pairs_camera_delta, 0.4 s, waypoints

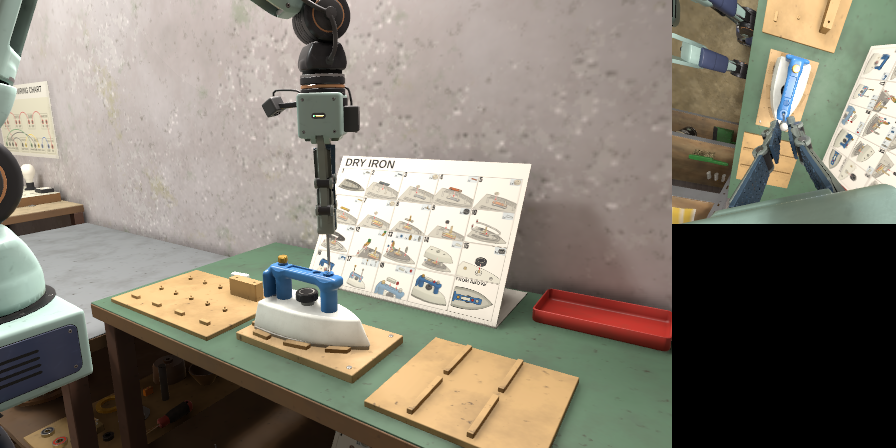R -13 -8 711, 3 97 24, 12 -24 96, 13. Base. Camera 1204, -2 -97 -23

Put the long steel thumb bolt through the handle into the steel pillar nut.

position x=+0 y=+5 z=+2 rotation rx=+0.0 ry=+0.2 rz=+0.3 grip=-13
